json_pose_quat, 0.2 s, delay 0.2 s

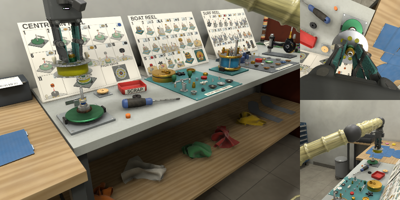R 925 -89 191, 0 1 -100, 74 67 0, 27. Base. Camera 641 521 313, 10 -91 -39, -100 -9 -3
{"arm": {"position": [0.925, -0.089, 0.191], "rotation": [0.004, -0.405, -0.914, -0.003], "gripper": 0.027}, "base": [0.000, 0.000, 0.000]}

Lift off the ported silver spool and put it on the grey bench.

{"arm": {"position": [0.983, -0.149, 0.164], "rotation": [0.001, -0.405, -0.914, -0.002], "gripper": 0.000}}
